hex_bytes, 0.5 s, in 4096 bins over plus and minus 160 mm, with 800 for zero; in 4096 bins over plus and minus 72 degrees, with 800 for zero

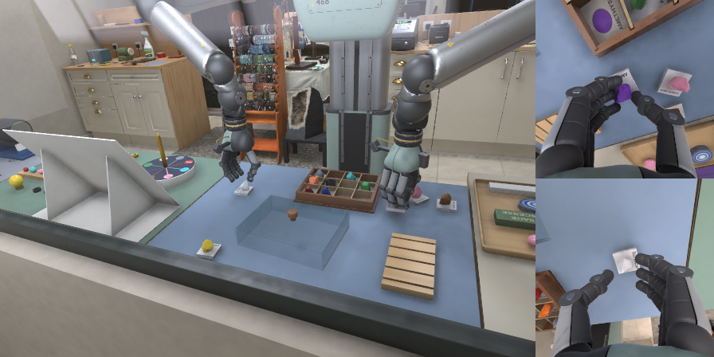R -114 449 919, -1 100 0, -85 -1 53, 32, tips 0 -25 145, 23 23 146, 0 24 146, -23 23 146. L 289 462 744, -1 100 1, 82 0 57, 20, tips 0 18 145, 23 -12 146, 0 -20 148, -23 -12 146. Base. Camera 1310, -4 45 89, 100 9 0

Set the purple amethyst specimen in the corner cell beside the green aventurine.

7FD7F87FD800800800BF58008008008008008008008008008008008008257EA7888017FB85DF4D80080080080081080280080D802800812801800800800
